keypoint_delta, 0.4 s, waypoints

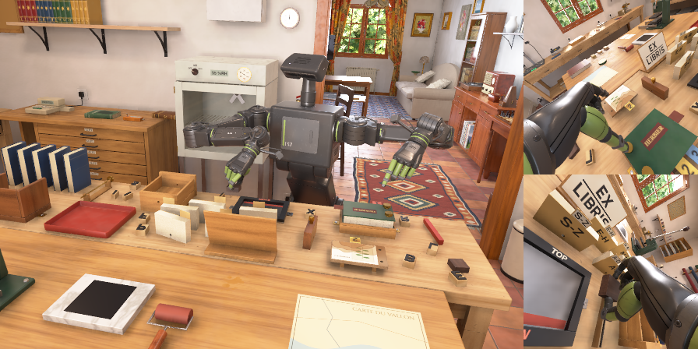R -85 557 1298, -35 94 -3, -34 -16 -93, 24, tips 15 20 107, 17 73 108, 6 45 63, -10 43 56, -22 42 51. L 415 439 1127, -32 95 3, 52 15 84, 72, tips 15 12 123, 16 -105 124, 6 -43 74, -10 -40 66, -21 -39 60. Base. Camera 643, 1 36 93, 100 -3 0

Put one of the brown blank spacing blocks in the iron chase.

R547535483492492515500503542t501506499i501493498m500500500r500500500l500500500 L500500501498500494502500502t500500500i500500500m500500500r500500500l501500501 B500500500
